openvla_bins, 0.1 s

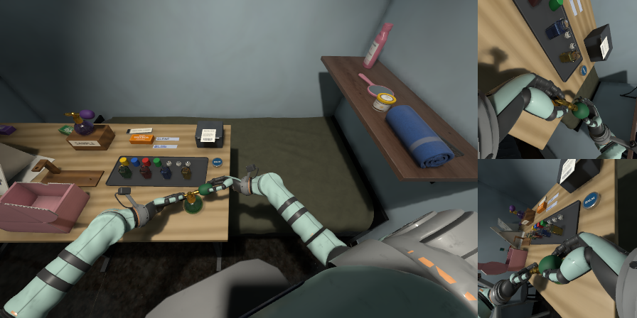R -101 97 642, -92 26 -31, -37 -22 90, 28, tips 14 16 105, 17 57 105, 4 57 105. L -187 124 613, 93 -26 24, 21 -13 -97, 13, tips 13 -27 104, 20 -53 105, 5 -53 105. Base. Head -24 48. Camera 652, 2 -64 -77

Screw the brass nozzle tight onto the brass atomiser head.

128 128 128 128 128 128 41 128 128 128 128 128 128 128 128 128 128 128 128 88 138 118 48 128 128 128 128 128 128 128 128 128 128 128 128 128 128
